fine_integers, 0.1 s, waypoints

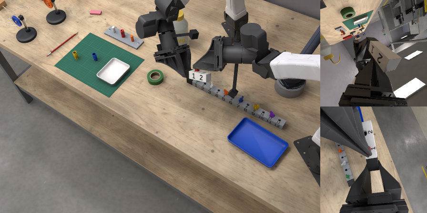R 353 -78 156, 2 72 -70, 82 39 42, 24. L 324 -62 190, 82 -54 -16, 53 63 56, 2. Camera 573 644 1070, -9 -56 -82, -95 29 -10
35349,-7754,15577,-12217,-23160,-9946,2448,32414,-6247,18984,9726,14371,170,247

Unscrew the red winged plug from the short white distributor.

34398,-7960,15097,-14592,-21048,-9777,1493,32276,-6073,18952,7094,13886,2228,0
